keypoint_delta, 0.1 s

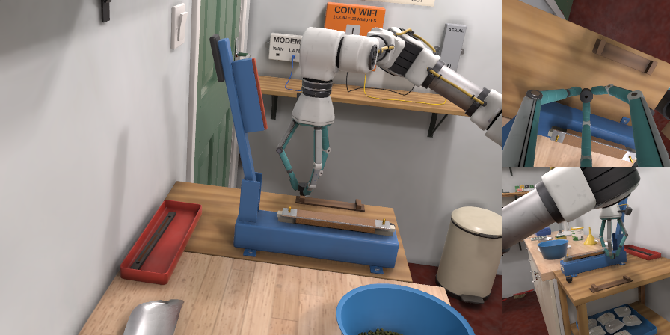R 149 465 1024, 0 100 0, 96 0 -29, 19, tips 0 -16 199, 14 9 199, -14 8 199. Camera 545, 3 39 92, 100 -8 0

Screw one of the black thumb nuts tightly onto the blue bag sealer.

R481472448513500489487500515t500509497i489493496m511493496
